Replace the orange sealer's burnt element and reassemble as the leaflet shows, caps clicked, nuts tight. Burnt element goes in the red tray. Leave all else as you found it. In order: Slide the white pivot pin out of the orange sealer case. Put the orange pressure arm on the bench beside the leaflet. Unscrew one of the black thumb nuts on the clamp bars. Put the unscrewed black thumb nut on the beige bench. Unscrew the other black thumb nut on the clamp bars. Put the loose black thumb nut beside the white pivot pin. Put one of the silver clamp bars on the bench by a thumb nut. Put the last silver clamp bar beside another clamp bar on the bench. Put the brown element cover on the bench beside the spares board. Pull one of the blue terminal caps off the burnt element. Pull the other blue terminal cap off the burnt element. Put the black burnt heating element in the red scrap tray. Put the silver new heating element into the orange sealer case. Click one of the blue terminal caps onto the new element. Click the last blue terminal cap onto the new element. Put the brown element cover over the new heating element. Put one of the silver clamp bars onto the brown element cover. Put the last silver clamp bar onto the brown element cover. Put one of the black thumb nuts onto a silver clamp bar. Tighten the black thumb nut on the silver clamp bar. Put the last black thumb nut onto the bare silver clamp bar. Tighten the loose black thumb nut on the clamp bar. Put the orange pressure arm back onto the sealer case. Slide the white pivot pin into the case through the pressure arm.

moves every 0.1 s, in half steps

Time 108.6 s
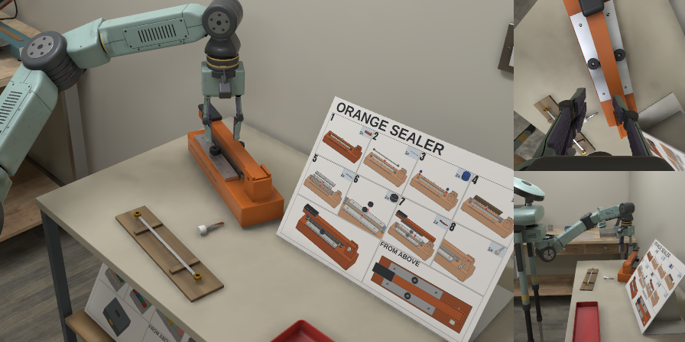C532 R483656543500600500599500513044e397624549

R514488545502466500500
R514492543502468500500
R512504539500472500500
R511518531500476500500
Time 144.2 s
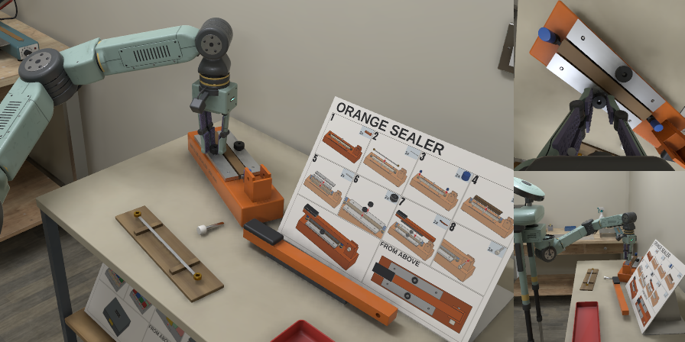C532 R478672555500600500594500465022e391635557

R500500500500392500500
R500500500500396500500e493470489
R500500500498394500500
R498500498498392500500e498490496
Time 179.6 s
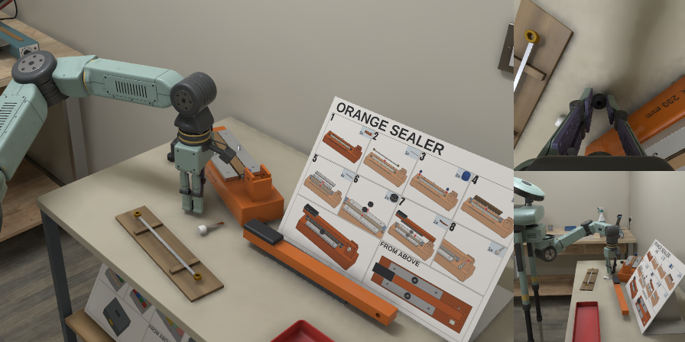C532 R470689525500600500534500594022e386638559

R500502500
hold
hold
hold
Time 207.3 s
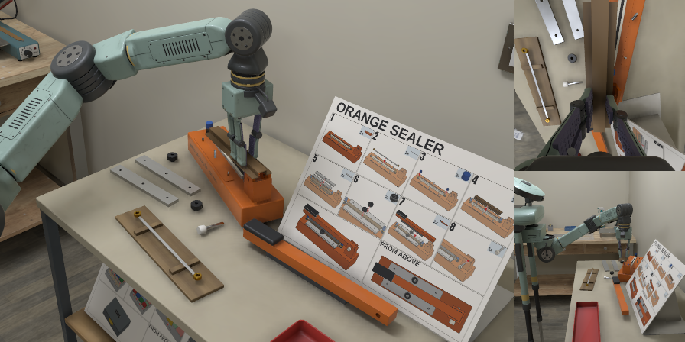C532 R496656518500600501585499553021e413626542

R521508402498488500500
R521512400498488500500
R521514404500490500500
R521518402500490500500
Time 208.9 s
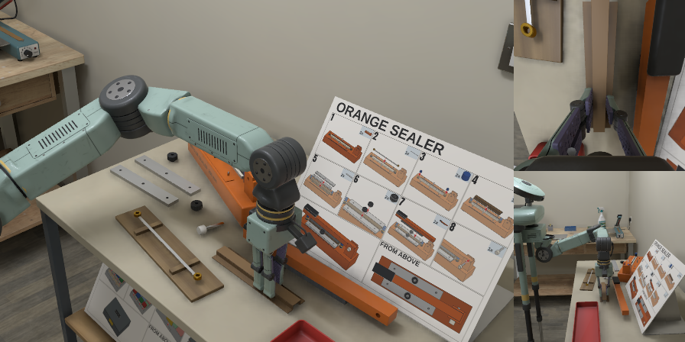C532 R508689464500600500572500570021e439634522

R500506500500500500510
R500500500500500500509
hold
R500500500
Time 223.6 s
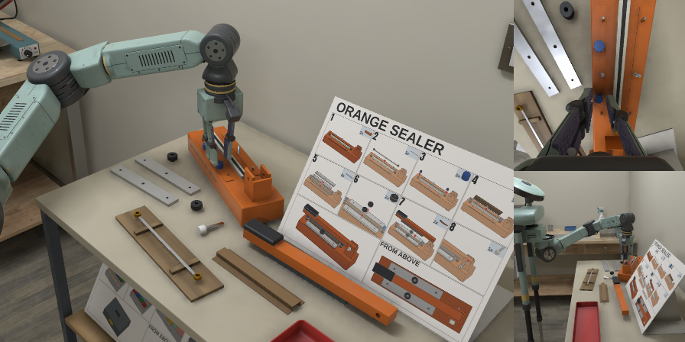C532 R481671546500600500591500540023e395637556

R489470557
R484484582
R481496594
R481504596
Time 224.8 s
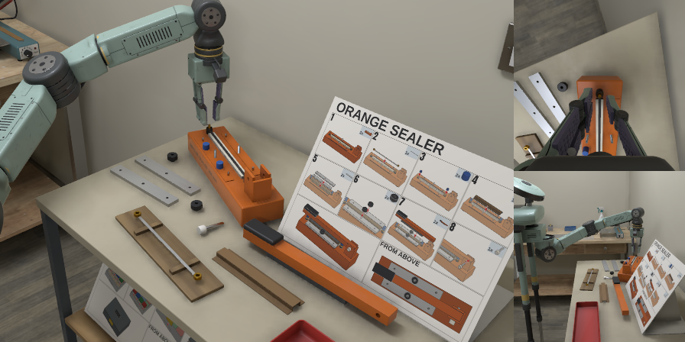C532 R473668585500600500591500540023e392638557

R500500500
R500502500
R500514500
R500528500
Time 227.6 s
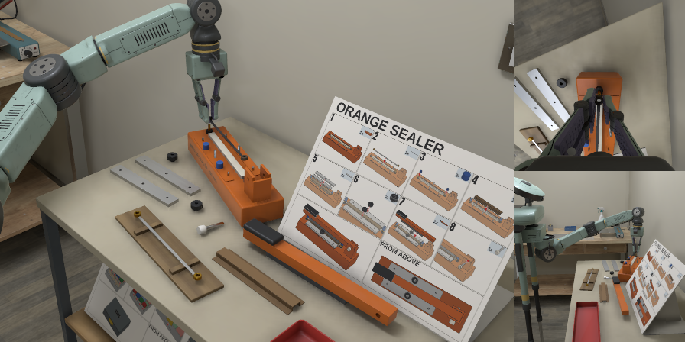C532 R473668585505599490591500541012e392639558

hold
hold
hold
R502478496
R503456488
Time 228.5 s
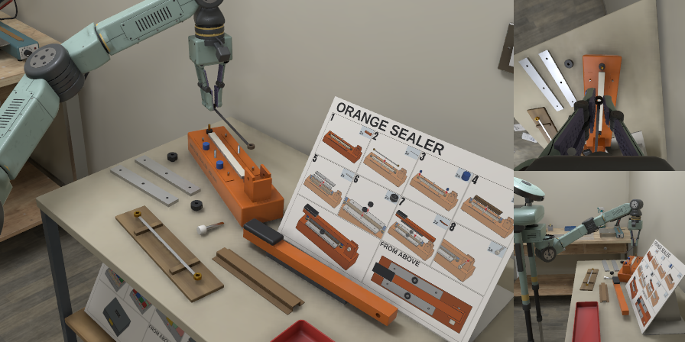C532 R476654573504600492590500544012e396632554

R527488399500492502500
R528498397500494500500
R528506397500494500500
R528510397500492502500
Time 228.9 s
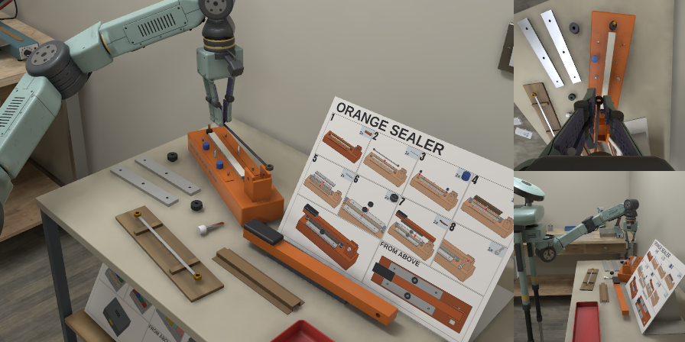C532 R483653550504600494588500548012e398629552

R530514397500492502500
R529514399500492500500
R526514397500492500500
R527514399500492500500
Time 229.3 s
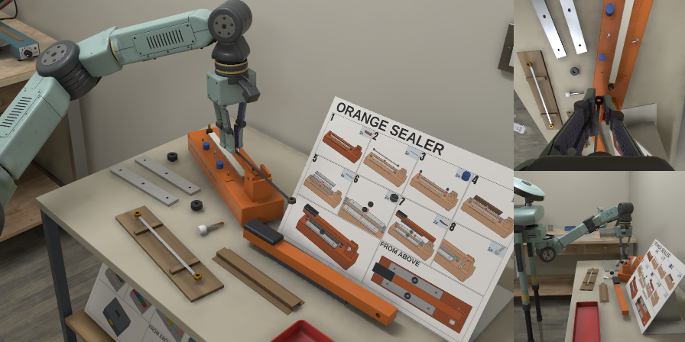C532 R489656528503600495584500554012e405628548

R529514399500494500500
R529514399500494502500
R529514399500492502500
R526514397500492500500
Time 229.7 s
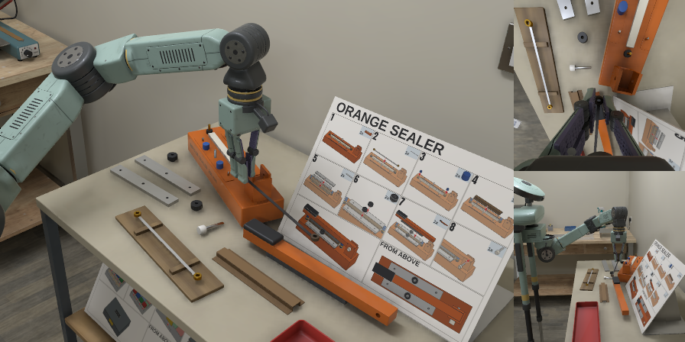C532 R495659506502600496581501559012e415626541

R526514397500492500500
R527514401500492500500
R529514401500494500500e560516454
R529514399500494500500e564522450
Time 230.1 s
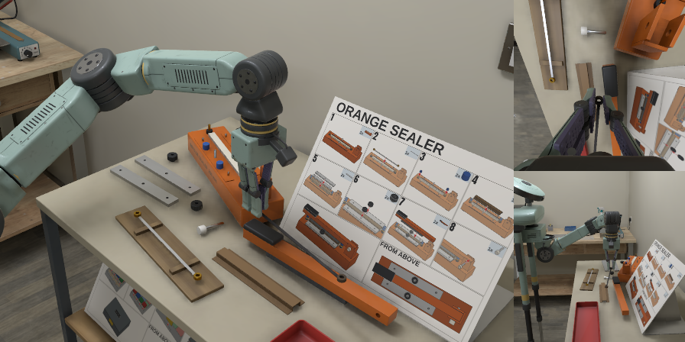C532 R501662486502600497578500563012e427626531

R529514401500492500500e557510442
R526514397502492500500
R527514399502492500500
R529514401500492500500
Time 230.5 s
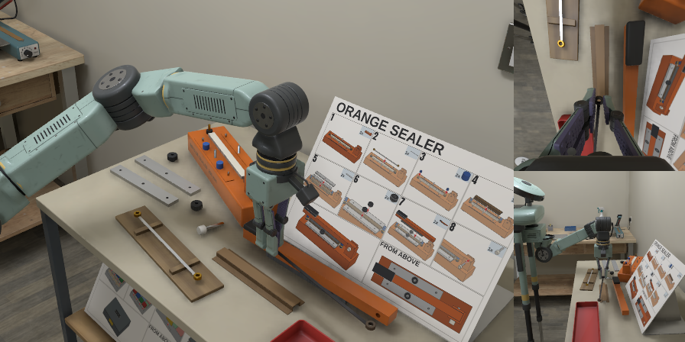C532 R508666460501600499573500568012e439627516

R529514399500494500500
R527514399502494500500
R526516397502492500500
R527520405500492498500
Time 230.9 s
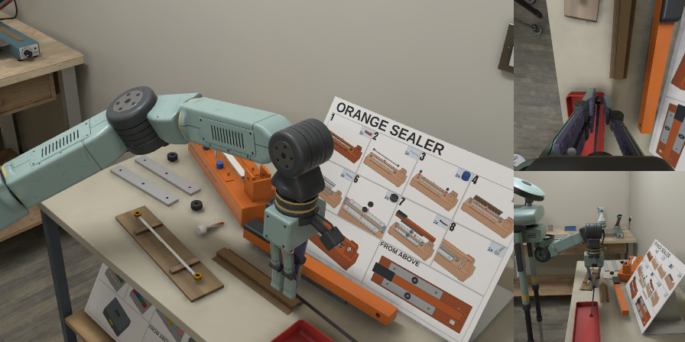C532 R514669438499600500569500572012e449629496

R523530422500494498500
R516538440
R511536467500498498500
R505530485
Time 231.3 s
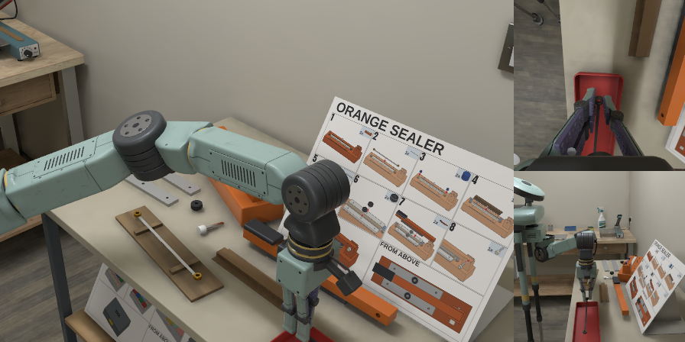C532 R518676424500600501567500574012e453634484

R502516496
hold
hold
R500516500
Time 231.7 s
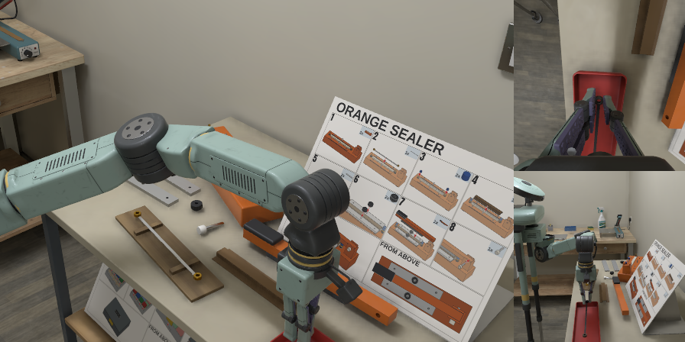C532 R518678424500600500567500574012e453635485

R502532498
R502540498
R500538500
R500532500
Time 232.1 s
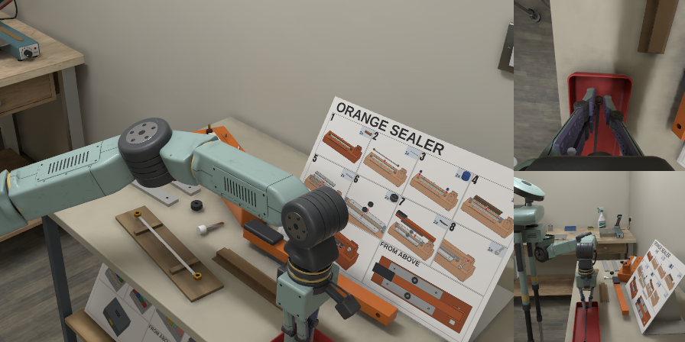C532 R518686424500600500567499574012e454638486

R500524500
R500514500
R500504500500500500512
hold
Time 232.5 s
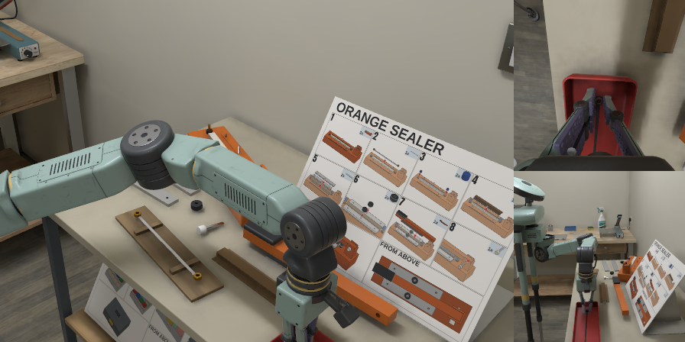C532 R519690424500600500567500574013e455639487

R500500500
hold
hold
hold
R500480500
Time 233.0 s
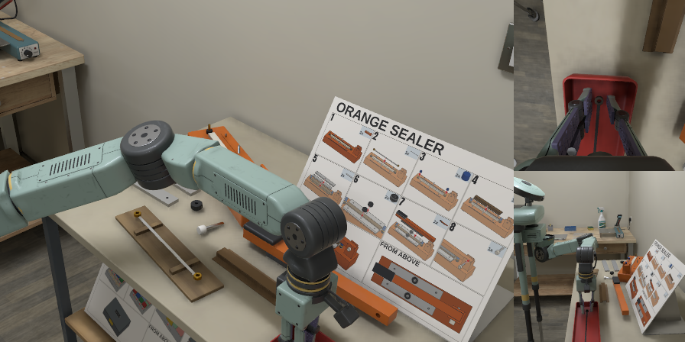C532 R519690424500600500567500574024e455639487

R498460502
R489452511500502500500
R476458524500504500500
R458472546500504500500
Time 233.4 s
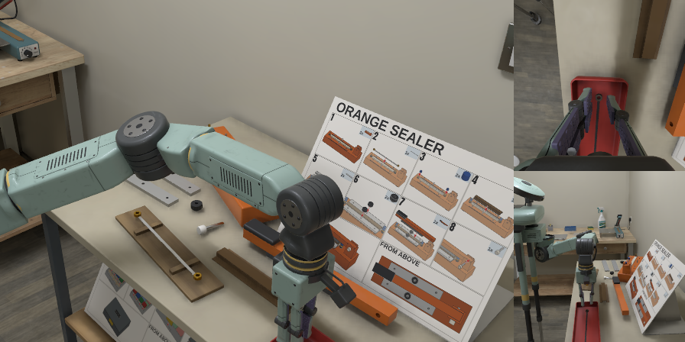C532 R516680426501600500568499573024e453635489

R440488564500506502496
R433500573500506502500
R431504575500506502500
R431504575498508502500
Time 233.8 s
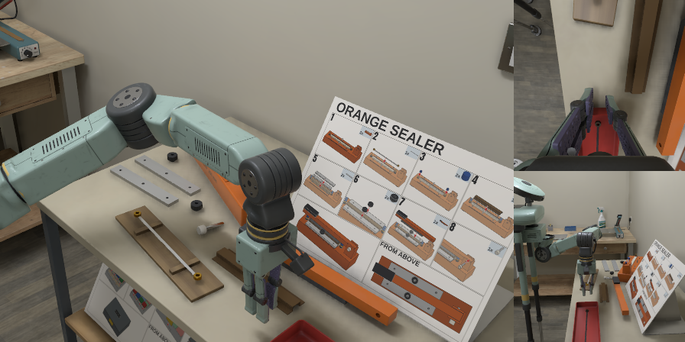C532 R502679441501600500571499570020e445631510

R431504577500508502500e455512593
R431504577500506502500e458528586
R431504575500506502500e451524581
R431504575500508502500
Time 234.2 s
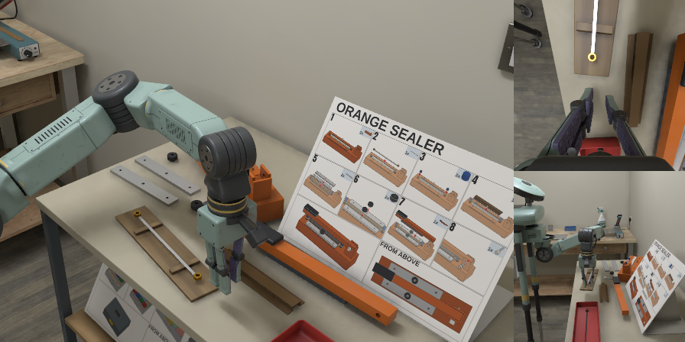C532 R488680456501600500575499567020e433634530

R431504573500508502500
R433504573500506504500
R435504573500506504500
R442504564500506502500e427500551
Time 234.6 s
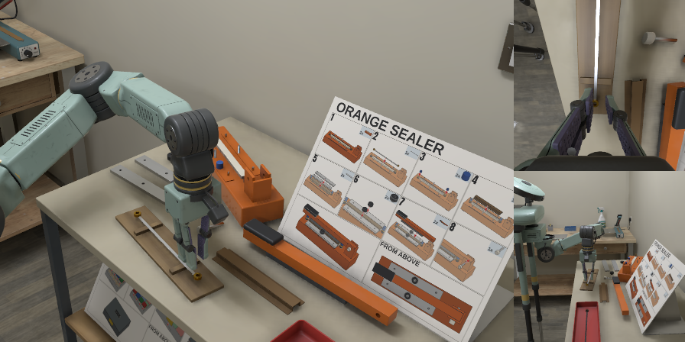C532 R471681473501600500578500562020e418637545

R451504553500506502500e435496538
R465502535e458504526
R478502524500502502500
R491502513
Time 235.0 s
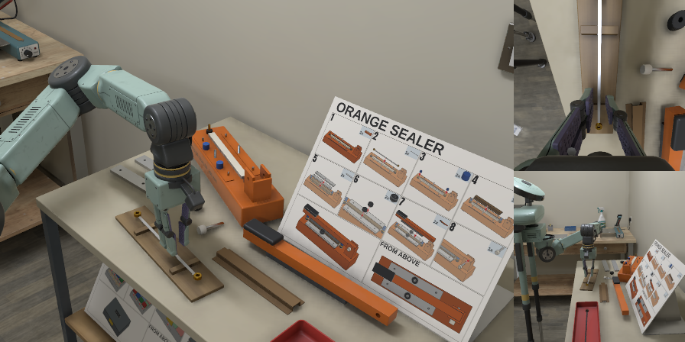C532 R463681482501600500580500560020e407637552

R496500504
hold
hold
R500516500
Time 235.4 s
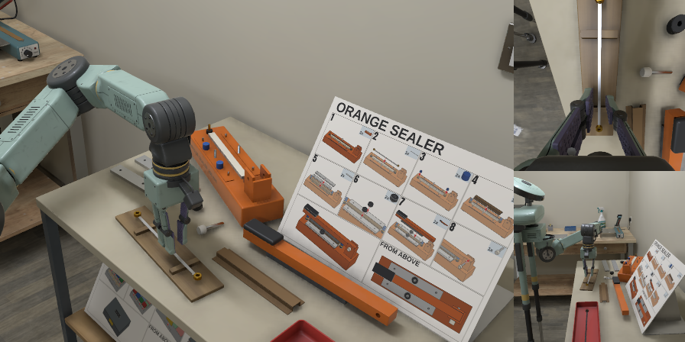C532 R463681483500600500580500560020e407637552

R500530500
R500530500
R500522500
R498512500
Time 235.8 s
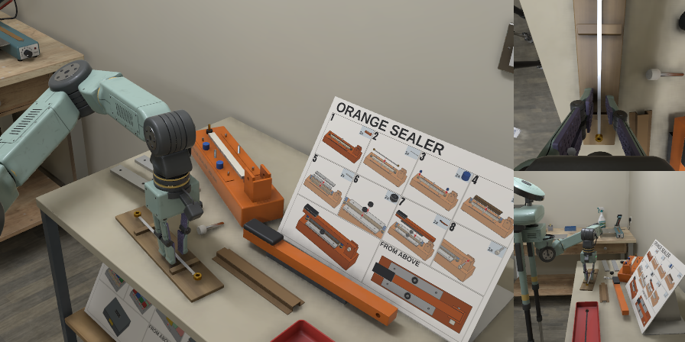C532 R463687483500600500580500560020e407640553

R498506500
hold
hold
R500500500500500500480
hold
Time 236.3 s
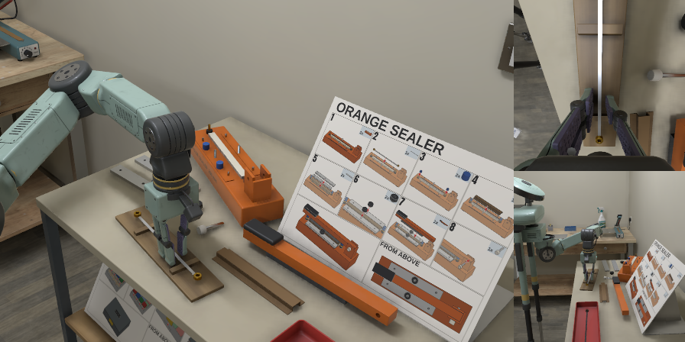C532 R463688483500600500580500560020e407640553

hold
hold
hold
hold
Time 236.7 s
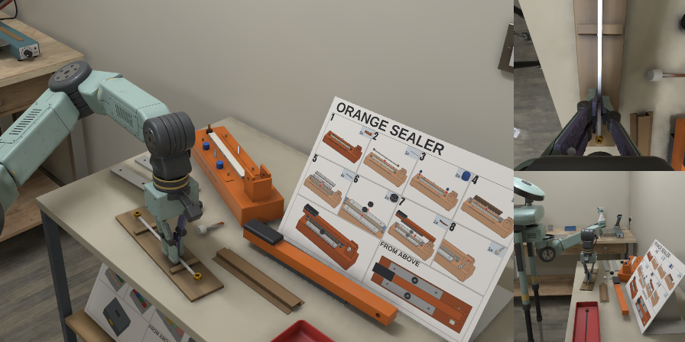C532 R463688483500600500580500560005e407640553

hold
hold
hold
hold
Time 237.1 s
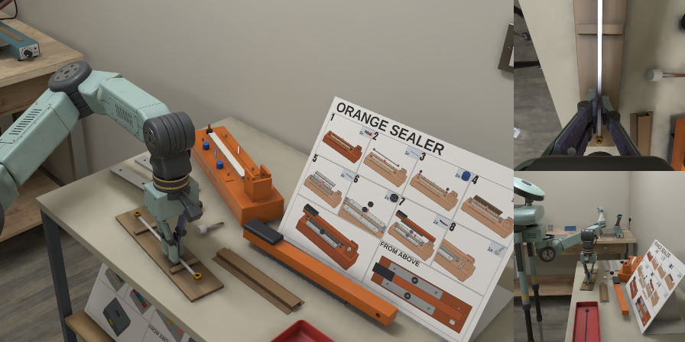C532 R463688483500600500580500560004e407640553

R502480502
R505460510
R511450533500504500500
R521448556500506500500
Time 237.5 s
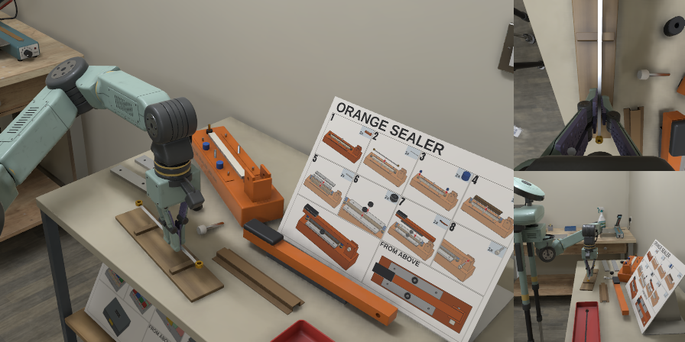C532 R464681486500600500581500559004e405638553

R529454574500506500500
R532460581502508500500
R532464581502508500500
R532462585502508500500e476474498
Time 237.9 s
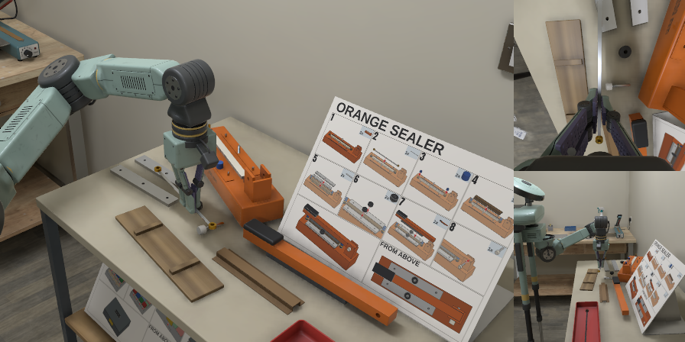C532 R470671503500600499584500554004e401638555

R532462585502508500500e478470496
R532464583502508498500e492484497
R534468585502508500500
R534470585502508500500
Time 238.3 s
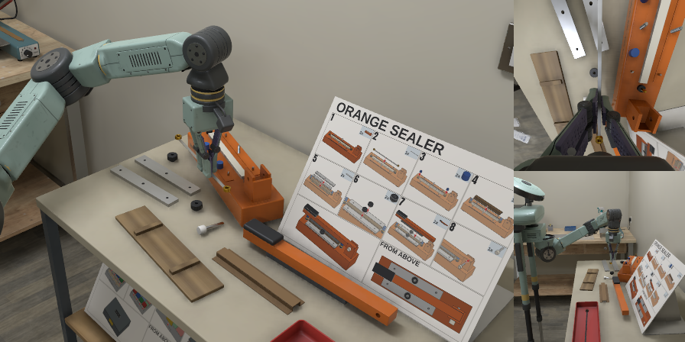C532 R477663522500600499587501549004e399634554

R534474587502508498500
R535484589502508498500
R534502585502508500500
R531518575502508500500
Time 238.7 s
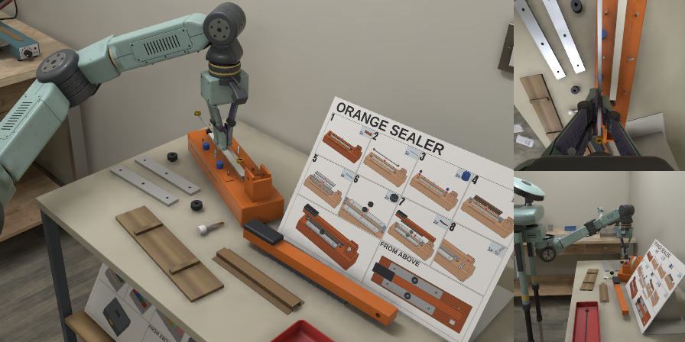C532 R484660541500600499590501543004e402634553

R523536556
R515548533502502498500e494502505
R508544517502502500500e488496503
R503528506
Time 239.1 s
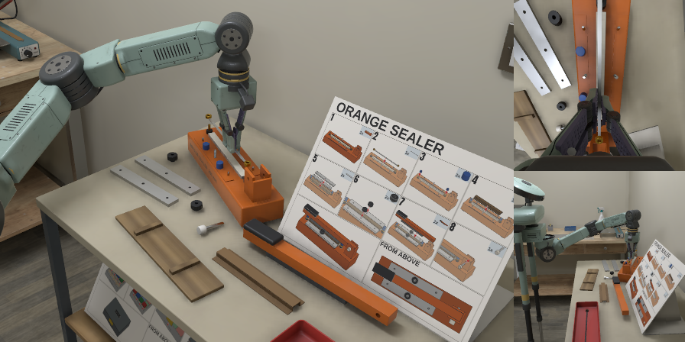C532 R488668550500600500591500541004e402636553

R502516502
hold
R500500500
hold
hold
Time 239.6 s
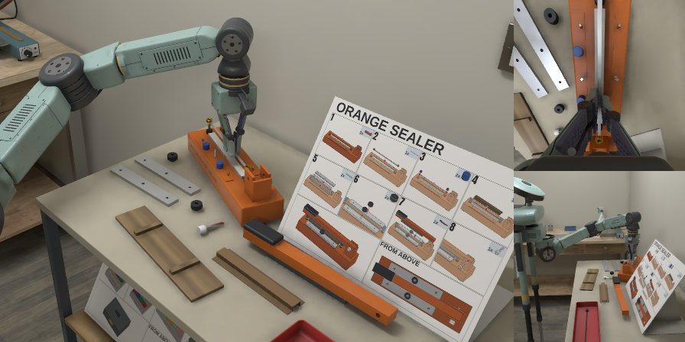C532 R488670550500600500591500540004e402637554

R500502500
R500506500
R500510500
R500512500
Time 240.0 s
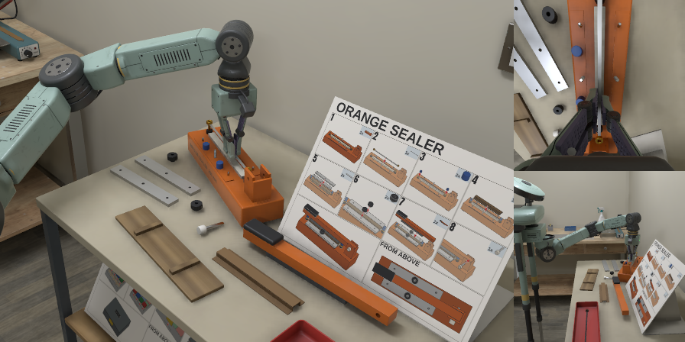C532 R488672550500600500591500540004e402637554

R500512500
R500510500
R500510500
R500510500
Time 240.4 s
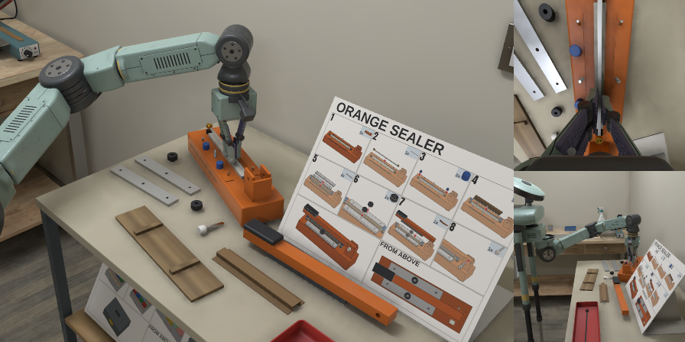C532 R488674550500600500591500540004e402638554

R500508500
R500504500500500500510
R500502500500500500507
hold
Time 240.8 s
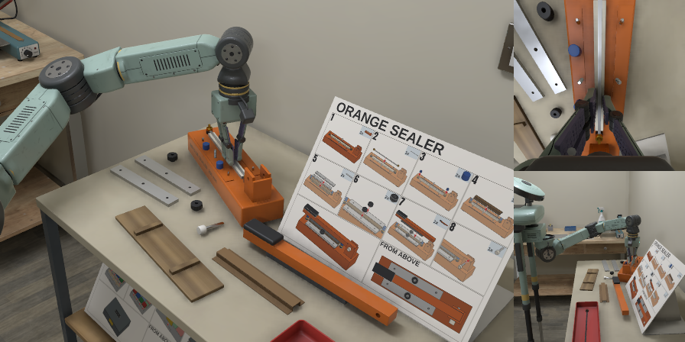C532 R488675551500600500591500540013e401639555

hold
hold
hold
R496480502
R487462511
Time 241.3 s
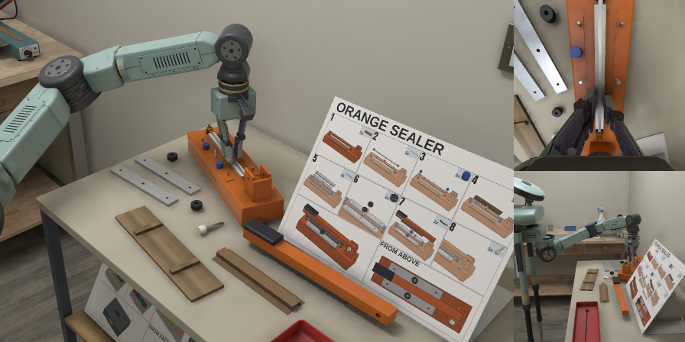C532 R488672551500600500591500540013e401638555

R465462531
R445474551500500500511
R441488556
R450498547
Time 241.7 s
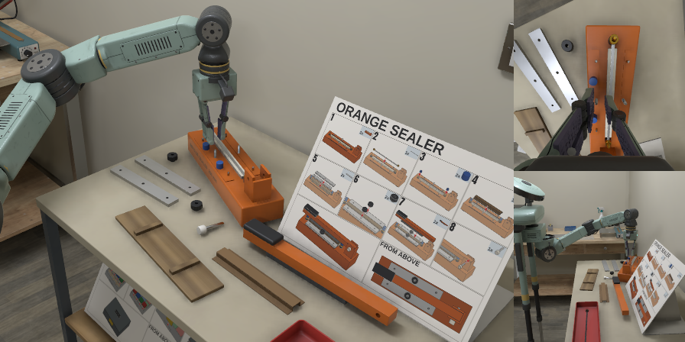C532 R476668561500600500591500541021e392636557

R465508531
R480514518
R493510507
R498504502
